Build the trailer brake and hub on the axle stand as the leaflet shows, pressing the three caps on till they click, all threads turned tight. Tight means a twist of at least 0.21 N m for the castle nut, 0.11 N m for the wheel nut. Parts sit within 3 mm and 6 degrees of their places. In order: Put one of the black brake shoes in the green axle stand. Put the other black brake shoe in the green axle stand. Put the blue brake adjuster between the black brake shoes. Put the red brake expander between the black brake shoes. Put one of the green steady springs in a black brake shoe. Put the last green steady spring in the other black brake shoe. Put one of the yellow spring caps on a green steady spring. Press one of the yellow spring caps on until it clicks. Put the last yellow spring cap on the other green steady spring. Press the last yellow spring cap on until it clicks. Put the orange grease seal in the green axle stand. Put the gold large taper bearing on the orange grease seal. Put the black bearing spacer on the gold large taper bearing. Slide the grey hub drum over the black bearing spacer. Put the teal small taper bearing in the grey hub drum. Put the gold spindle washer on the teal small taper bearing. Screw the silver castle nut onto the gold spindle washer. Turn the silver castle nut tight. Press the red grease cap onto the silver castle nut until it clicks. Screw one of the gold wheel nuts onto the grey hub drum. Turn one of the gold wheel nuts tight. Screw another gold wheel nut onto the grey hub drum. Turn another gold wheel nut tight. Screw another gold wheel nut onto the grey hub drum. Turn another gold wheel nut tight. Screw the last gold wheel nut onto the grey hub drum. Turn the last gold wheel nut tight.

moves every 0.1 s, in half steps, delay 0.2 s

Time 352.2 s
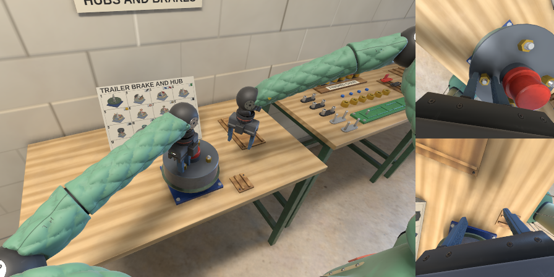C541 R542661428500600501586500449079e656549416 L487654387500600500531500595029e417618285

L502496499500388500500
L502496499500388500500
L504498498500388500500e502494506
L504498498500390500500
L502496499500390500500
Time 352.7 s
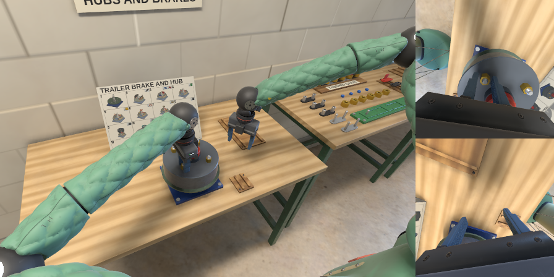C541 R542661428500600501586500449079e656549416 L487654387500600500434500575029e417616284

L502496499500388500500e502492506
L502496499498388501500
L504496498500390500500
L504498498500390500500e502494506
L502496499500388500500
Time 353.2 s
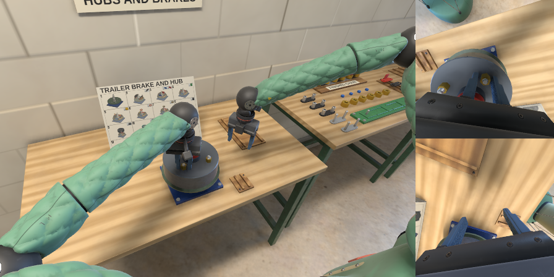C541 R542661428500600501586500449079e656549416 L487654387500600500401500484029e417614284

L502496499500390500500
L504498498500388500500e500498504
L504496498500388500500
L504496498500392500500e502492504
L504498498500402500471
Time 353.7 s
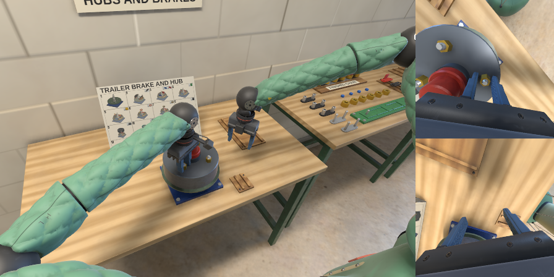C541 R542660428500600501586500449079e656549416 L487654387500600500462500408029e417612283

L502496499500438500500
L502496499500478500500
hold
hold
hold
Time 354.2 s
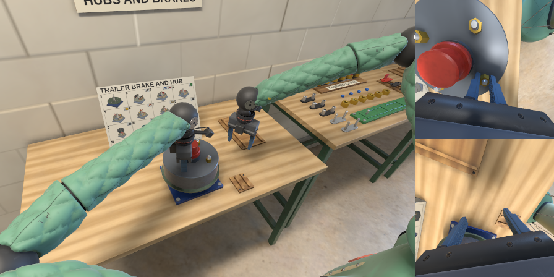C541 R542661428500600501586500449079e656549416 L487654387500600500508500400020e417611283

L502496499500508500500
L502496499500546500500e501502508
L502496499500586500500
L502496499501608502500
L503496501500612500500e500510511
L503496501500610500500
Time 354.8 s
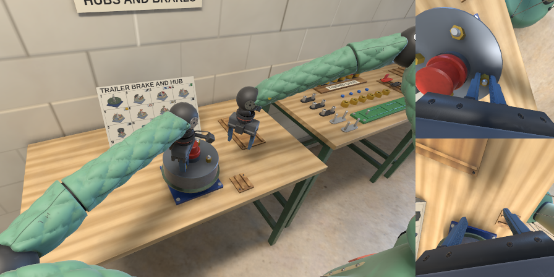C541 R542661428500600501586500449079e656549416 L487654387500600500457500410020e417612283

L503496501502612499500
L503496501502614499500e499514507
L504496500502612499500
L504496500502610499500e501508508
L505496502502612499500
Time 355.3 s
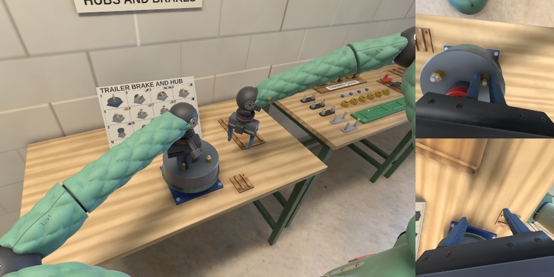C541 R542660428500600501586500449079e656549416 L487654387500600500401500489020e417614284

L505496502502612499500
L505496502502612499500e499514509
L504496500500614500500
L504498498500614500500e498512505
L504498500502614499500
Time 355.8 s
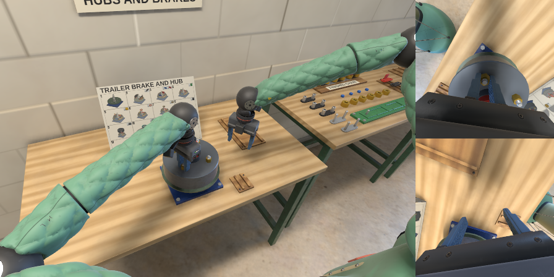C541 R542660428500600501586500449079e656549416 L487654387500600500447500584018e417616285

L504498500502614499500e501510506
L504498500500612500500
L504498500500614500500
L504498500500610500500e499514507
L504498500500612500500
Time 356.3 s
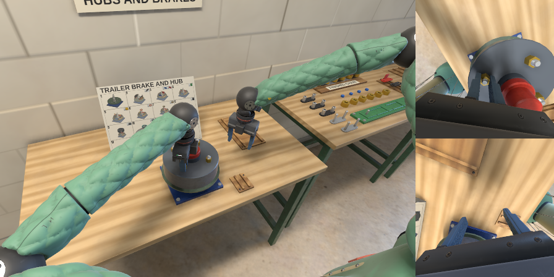C541 R542661428500600501586500449079e656549416 L487654387500600500535500594018e417619285

L504498500500612500500e501508508
L504498500500612500500
L504498500500612500500
L504498500499610498500e499514507
L504498500500576500500
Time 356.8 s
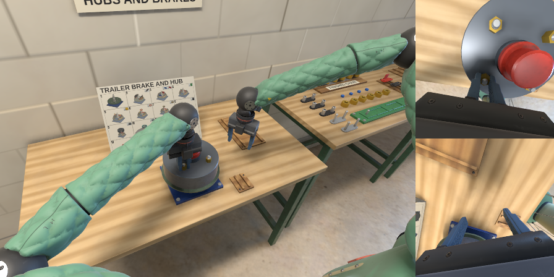C541 R542661428500600501586500449079e656549416 L487654387500600500598500519018e417621285

L504496500500534500500
hold
hold
L504496498500500500500
hold
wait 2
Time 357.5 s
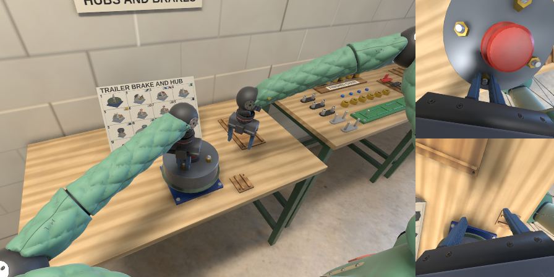C541 R542661428500600501586500449079e656549416 L487654387500600500599500485018e416622286

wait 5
L504496498500466500511
L504496500500430500500
L504496500500406500500e500498504
L504498498500396500500
L502498499500390500500e500494500
L502498499500390500500
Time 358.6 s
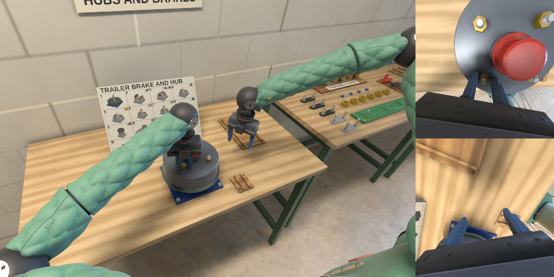C541 R542660428500600501586500449079e655548416 L487654387500600500593500536029e416621285

L502496499500390500500
L504496498500388500500e501492502
L504496498498386501500
L502496499498388501500
L502496499501390502500e502494504
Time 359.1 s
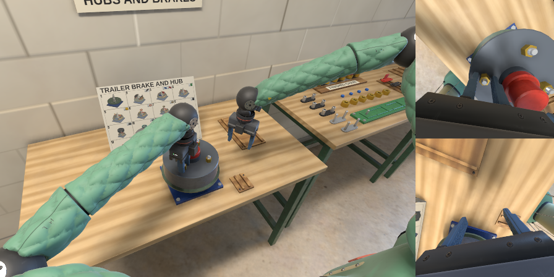C541 R542661428500600501586500449079e656549416 L487655387501600500518500598029e417618285

L502496499501388502500
L504496498500390500500
L504496498500386500500e502492506
L502498499500390500500
L502496499500388500500
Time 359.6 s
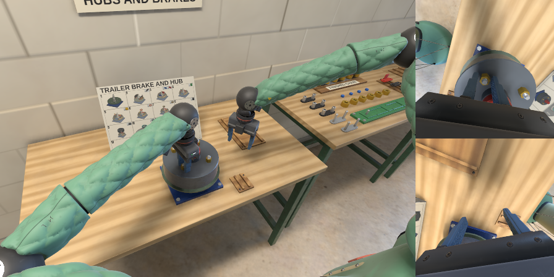C541 R542661428500600501586500449079e656549416 L487655387500600500426500567029e417616284

L502496499500388500500e500498504
L504496498500388500500
L504496498500388500500e502490504
L504498498500394500500
L502496499500404500500
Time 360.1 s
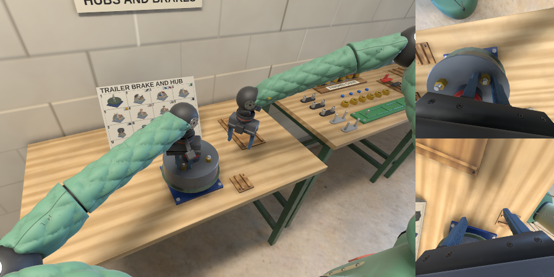C541 R542660428500600501586500449079e656549416 L487654387500600500404500473029e417614284

L502498499500430500471
L502498499500464500500
hold
L504496498
hold
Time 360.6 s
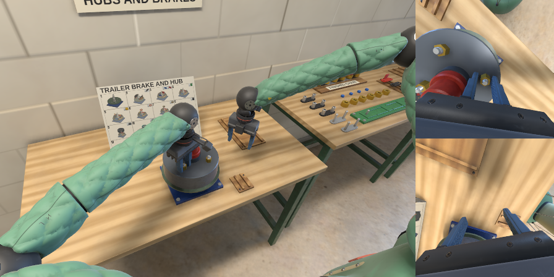C541 R542661428500600501586500449079e656549416 L487655387500600500438500422020e417613283

hold
L504496498500520500500e503496507
L504496498500562500500
L504496498500598500500
L504496498500612500500e499512509
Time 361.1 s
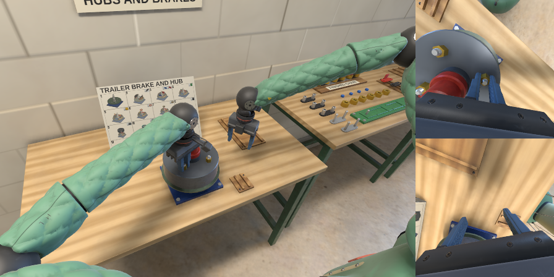C541 R542661428500600501586500449079e656549416 L487655387500600500424500435018e417613283

L504496498500614500500
L504496498500610500500
L504496498500612500500e499514507
L504496498500614500500
L504496498500614500500e499512507
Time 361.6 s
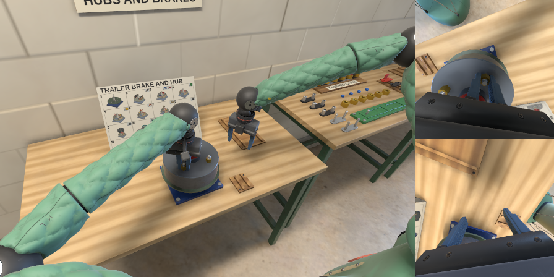C541 R542661428500600501586500449079e656549416 L487655387500600500405500530018e417616284

L504496498500610500500
L504496498500612500500e501508508
L504496498500614500500
L504496498500612500500
L504496498500610500500e499514507
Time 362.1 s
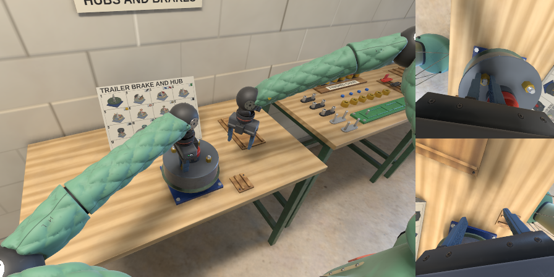C541 R542661428500600501586500449079e656549416 L487655387500600500477500597018e417618285

L504496498500612500500
L504496498500612500500e502506510
L504496498499612498500
L504496498500612500500
L504496498500610500500e501510508
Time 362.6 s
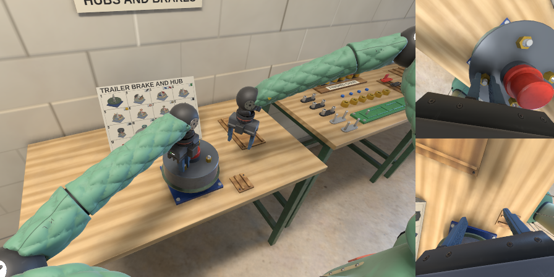C541 R542661428500600501586500449079e656549416 L487655387500600500571500571018e416620285

L504496498499612498500
L504496500500612500500
L504496500500614500500e499512509
L504496500500594500500
L504496498500548500500
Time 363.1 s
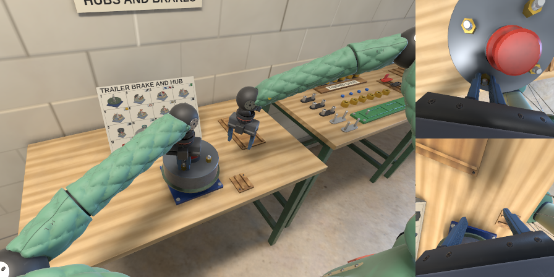C541 R542660428500600501586500449079e656549416 L487655387500600500597500477018e416622286

hold
hold
hold
L504496498500500500500
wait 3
L502496499500500500500
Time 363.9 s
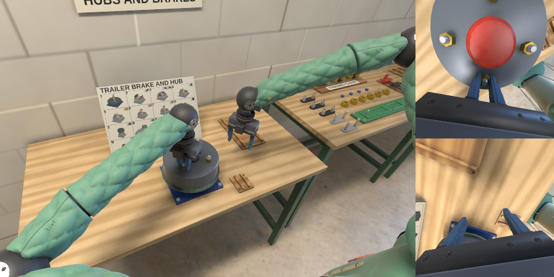C541 R542661428500600501586500449079e656549416 L487655387500600500590500456018e416623286

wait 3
L504496498500456500511
L504496500500414500500
L504496500500396500500e500496504
L504496498500392500500
L502496499500388500500e502494504
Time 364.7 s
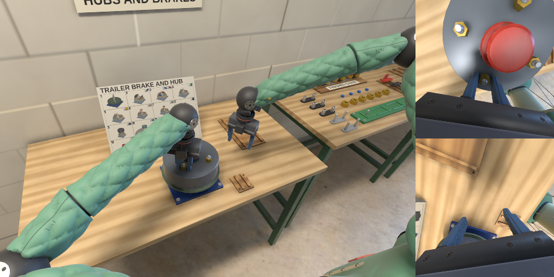C541 R542661428500600501586500449079e656549416 L487655387500600500600500504029e416622286

L502498499500388500500
L502496499500390500500e502494504
L504496498500386500500
L504496498500388500500
L504496498500390500500e502492506
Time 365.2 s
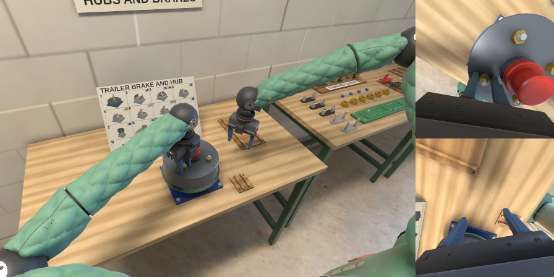C541 R542660428500600501586500449079e656549416 L487655387500600500549500587029e416620285

L502496499500388500500
L502496499500390500500
L502496499500390500500e503494507
L504496498500390500500
L504496498500386500500
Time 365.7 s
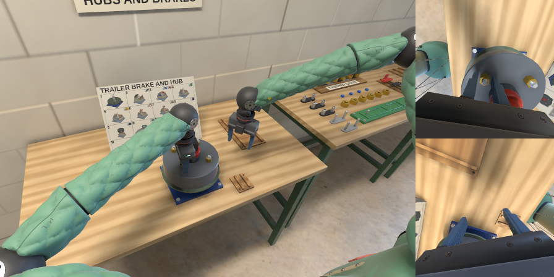C541 R542661428500600501586500449079e656549416 L487655387500600501443499582029e417618284

L504498498500386500500e502492506
L502498499500390500500
L502496499500390500500
L502496499500388500500e500498504
L504496498500388500500
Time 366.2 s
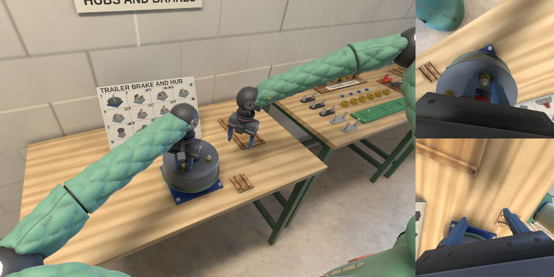C541 R542661428500600501586500449079e656549416 L487655387500600500400500504029e417615284

L504496498500388500500e502492504
L504498498500390500500
L502496499500390500500e502492504
L502496499500390500500
L502496499500392500500
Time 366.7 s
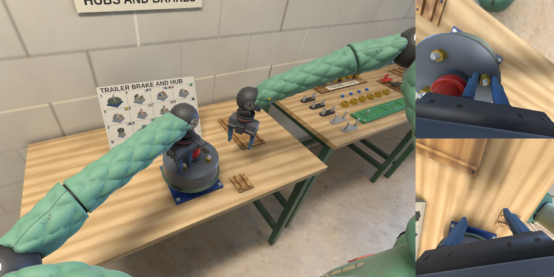C541 R542660428500600501586500449079e656549416 L487655387500600500444500417029e417613284

L504498498500404500471e502494506
L504496498500440500500
L504496498500476500500
hold
L504496498500508500500
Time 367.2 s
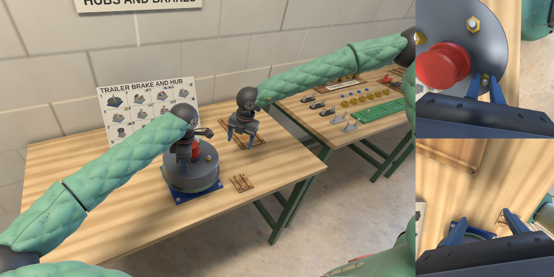C541 R542661428500600501586500449079e656549416 L487655387500600500508500400020e417611283

L504496498500546500500
L504496498500586500500
L504496498502608499500e501510506
L504496498502612499500
L504496498500612500500
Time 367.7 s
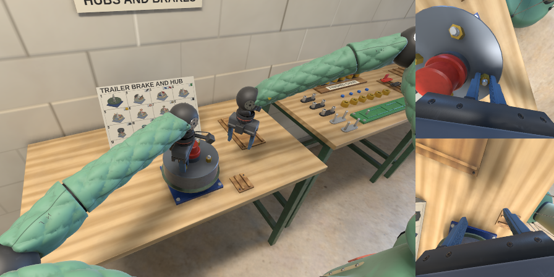C541 R542661428500600501586500449079e656549416 L487655387500600500458500409020e417612283

L504496498500612500500e500512511
L504496500500614500500
L504496498500614500500
L504496498500610500500e499514507
L504496498500612500500
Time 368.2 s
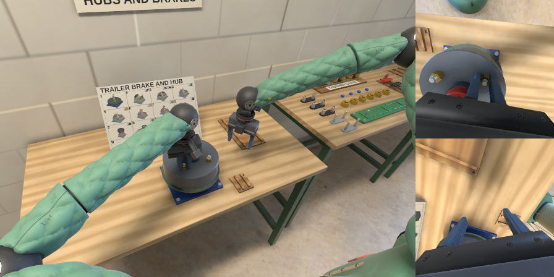C541 R542661428500600501586500449079e656549416 L487655387500600500401500489020e417615284

L504496498500612500500e498512505
L504496498500612500500
L504496498500610500500e502508510
L504496500500614500500
L504496500500612500500
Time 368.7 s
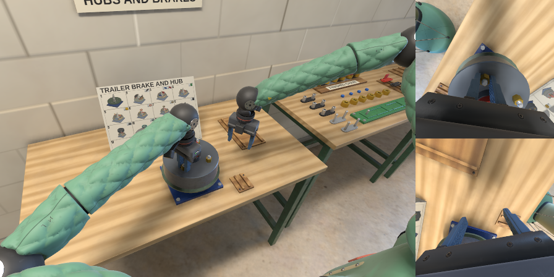C541 R542661428500600501586500449079e656549416 L487655387500600500439500579020e417617284

L504496498500612500500e498514505
L504496498500610500500
L504496498500612500500e501508506
L504496498499612498500
L504496498500610500500
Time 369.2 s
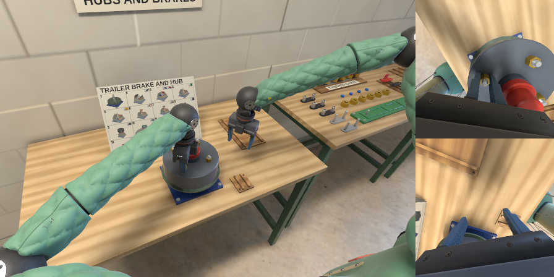C541 R542661428500600501586500449079e656549416 L487655387500600500536500593020e417619285

L504496498500610500500e499514507
L504496498500610500500
L504496498500610500500e501506508
L504496498500608500500
L504496498500574500500
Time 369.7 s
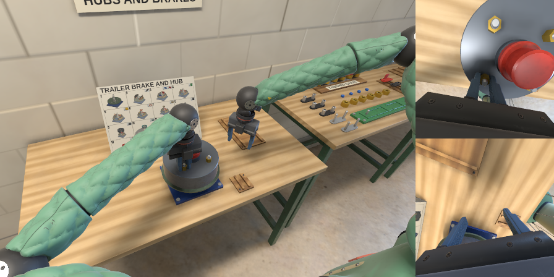C541 R542661428500600501586500449079e656549416 L487655387500600500598500519020e416622286

L502496499500534500500
hold
hold
L502496499500458500510
L502496499500416500509e502492504
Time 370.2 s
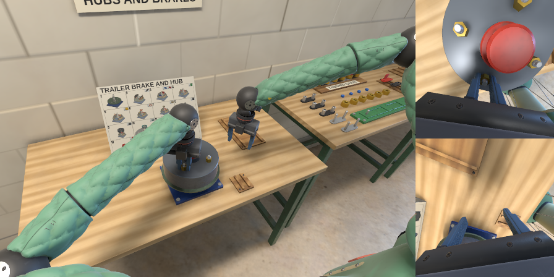C541 R542660428500600501586500449079e656549416 L487655387500600500599500485020e416622286

L504496498500396500500
L504496498500392500500
L504498498500390500500
L502496499500386500500e502494506
L502496499500386500500
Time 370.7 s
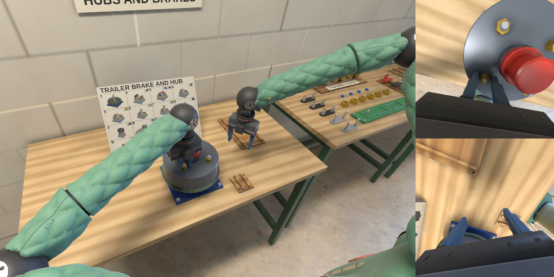C541 R542661428500600501586500449079e656549416 L487655387500600500574500567029e416621285

L502496499500388500500e502492504
L504498498500388500500
L504496498500388500500
L504496498498388501500e501496506
L502496499498388501500
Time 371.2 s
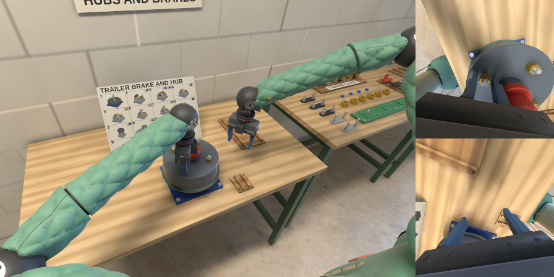C541 R542661428500600501586500449079e656549416 L487655387500600501481500598029e416619285

L502496499500390500500e501492502
L504498498500388500500
L504496498500388500500
L502496499500388500500e502494504
L502496499500390500500
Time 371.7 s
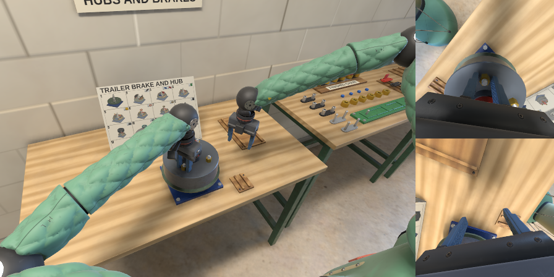C541 R542661428500600501586500449079e656549416 L487655387500600500406500534029e417617284

L504496498500388500500e501492502
L504496498500388500500
L502496499500388500500
L502498499498388501500e503490507
L502498499498388501500
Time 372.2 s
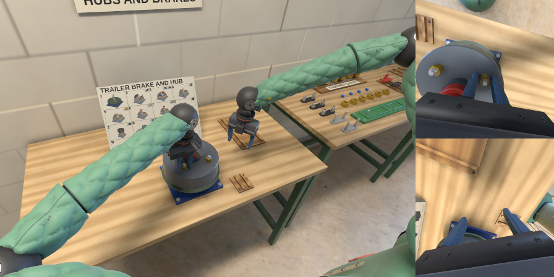C541 R542661428500600501586500449079e656549416 L487655387500600500421501438029e417614284

L504496498500388500500
L504496498500388500500e502494506
L502496499501394502500
L502496499501402502471
L504496498500438500500
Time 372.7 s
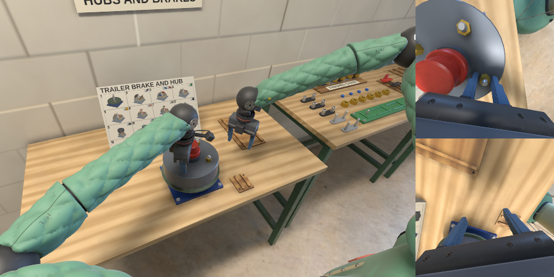C541 R542660428500600501586500449079e656549416 L487655387500600500510500400029e417611283

L504496498500478500500
hold
L504496498500508500500
L504496498500546500500e501502506
L504496498500586500500
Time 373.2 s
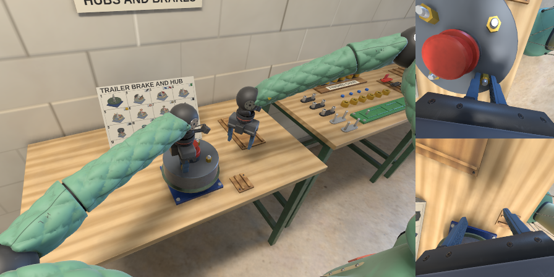C541 R542661428500600501586500449079e656549416 L487655387500600500535500406020e417611283

L504496498500608500500
L504496498500610500500e499512509
L504496498500614500500
L504496498500612500500
L504496498500612500500e499514507
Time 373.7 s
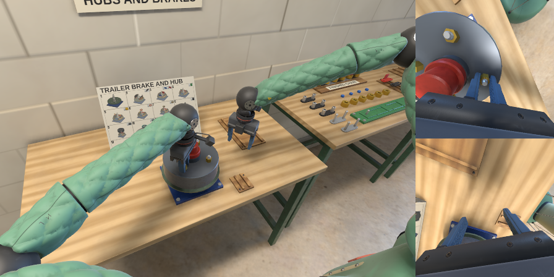C541 R542660428500600501586500449079e656549416 L487655387500600500448500415020e417613283

L504496498500612500500
L502496499500612500500e499512507
L502496499500612500500
L502496499500614500500e502506510
L502496499500610500500
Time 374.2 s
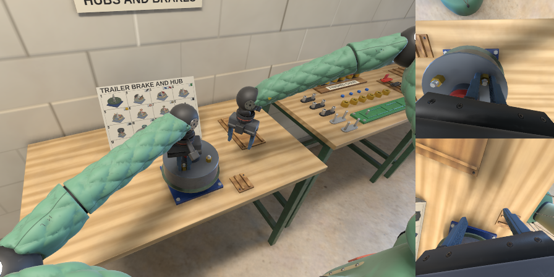C541 R542660428500600501586500449079e656548416 L487655387500600500400500501020e417616284

L504496498500612500500
L502496499500612500500e499514507
L502496499500612500500
L502496499500612500500e502508510
L502496499500612500500
